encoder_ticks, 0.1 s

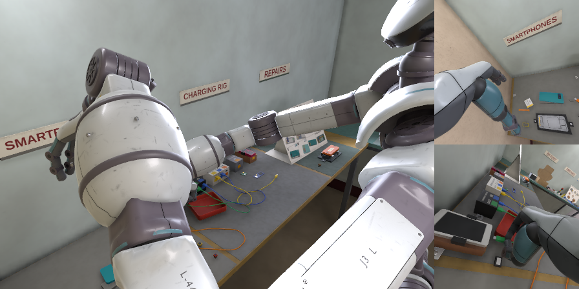R joints 74 9 -89 56 59 -112 168, 720 -76 39, 4 -7 -100, -47 -88 4, 0, tips 24 48 134, 28 65 136, 9 55 79. L joints 68 70 -36 117 63 -91 45, 621 414 488, 0 0 -100, -99 -17 0, 119, tips 22 14 152, 30 -130 154, 6 -130 154. Torso joints 557. Base. Camera 137 771 825, 41 -80 -44, -89 -46 0
2895,2146,1037,2684,2714,772,3965,0,24,48,134,28,65,136,9,55,79,2819,2844,1641,3375,2769,1013,2558,119,22,14,152,30,-130,154,6,-130,154,557,0,0,2048

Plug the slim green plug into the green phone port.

2898,2121,1016,2650,2699,750,3957,0,25,52,132,29,61,133,9,55,79,2819,2845,1641,3374,2769,1014,2558,119,22,14,152,30,-130,154,6,-130,154,557,0,0,2048
